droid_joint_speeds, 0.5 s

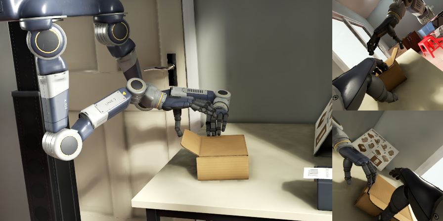R joints -38 5 -22 103 -45 -60 50, 412 102 128, 45 13 -88, 84 25 47, 96, tips 15 -21 118, 21 114 119, 4 115 120, -13 113 118, -27 107 100. L joints 57 29 -49 59 96 -97 -103, 439 193 55, 8 -62 -78, -8 78 -62, 73, tips 15 -3 125, 22 -91 125, 6 -91 125, -12 -91 122, -27 -91 108. Torso joints 588. Base. Camera 817 -1288 498, -34 92 -21, 94 33 -7

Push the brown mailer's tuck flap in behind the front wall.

[-0.06, 0.07, -0.04, 0.22, 0.02, -0.31, -0.09, 0.00, 0.003, -0.001, 0.000, 0.000, 0.000, 0.000, 0.000, 0.000, 0.000, 0.000, 0.003, -0.002, -0.001, 0.004, -0.003, 0.00, 0.00, 0.00, -0.01, 0.00, 0.00, -0.01, 0.39, 0.000, 0.000, 0.000, 0.000, 0.000, 0.000, -0.005, 0.001, 0.000, 0.000, 0.000, 0.000, 0.000, 0.000, 0.000, 0.000, 0.000, 0.000, 0.000]
